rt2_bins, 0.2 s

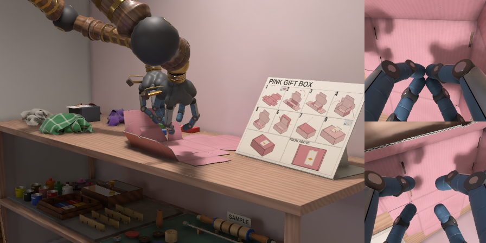R 579 -115 114, 25 41 -88, 74 50 45, 51, tips 0 -35 179, 35 0 179, 0 35 178, -35 0 179. L 618 48 105, 0 -27 -96, -72 67 -18, 7, tips 0 14 177, 13 0 177, 0 -13 177, -14 0 176. Base. Camera -323 -1514 373, 55 82 -15, 83 -55 0

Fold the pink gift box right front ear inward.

0 108 112 127 133 135 88 189 128 128 128 128 128 128 128 128 128 128 128 128 128 120 108 129 127 127 253 128 124 126 122 128 125 128 134 125 134 128 126 128 128 128
